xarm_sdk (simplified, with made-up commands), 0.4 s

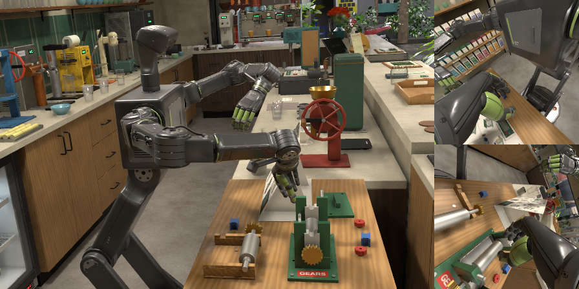R 496 -264 207, 27 11 -95, -39 92 0, 34, tips 15 22 124, 21 71 125, 4 71 125, -13 72 121, -27 74 109. L 303 130 321, -32 8 -95, 36 93 -4, 33, tips 15 -22 124, 21 -70 125, 4 -71 125, -13 -71 122, -27 -73 109. Base. Camera 556 -1584 767, -19 94 -28, 98 17 -7
right.set_servo_cartesian([495.9, -264.3, 206.8, -179.8, 17.3, -157.1])
right.set_gripper_position(297)
right.move_thumb(15.2, 22.2, 124.2)
right.move_index(20.7, 70.7, 125.5)
right.move_middle(3.7, 70.8, 125.0)
right.move_ring(-12.8, 72.0, 121.2)
right.move_little(-27.2, 73.6, 109.4)
left.set_servo_cartesian([303.0, 130.3, 321.4, -177.5, -18.9, 157.9])
left.set_gripper_position(294)
left.move_thumb(14.8, -22.5, 124.2)
left.move_index(20.8, -70.4, 125.1)
left.move_middle(4.0, -70.9, 124.9)
left.move_ring(-13.0, -71.2, 121.5)
left.move_little(-27.4, -73.3, 109.2)
base.move(0.0, 0.0, 0.0)

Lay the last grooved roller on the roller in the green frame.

right.set_servo_cartesian([466.0, -269.0, 183.0, -179.7, 13.1, -141.5])
right.set_gripper_position(570)
right.move_thumb(15.2, 7.2, 124.2)
right.move_index(20.7, 86.7, 125.5)
right.move_middle(3.7, 86.8, 125.0)
right.move_ring(-12.8, 87.0, 121.2)
right.move_little(-27.2, 87.2, 109.4)
left.set_servo_cartesian([302.4, 130.2, 321.5, -177.5, -18.9, 157.8])
left.move_thumb(15.0, -22.9, 124.2)
left.move_index(20.8, -70.3, 125.1)
left.move_little(-27.4, -73.6, 109.2)
base.move(0.1, 0.1, 0.0)
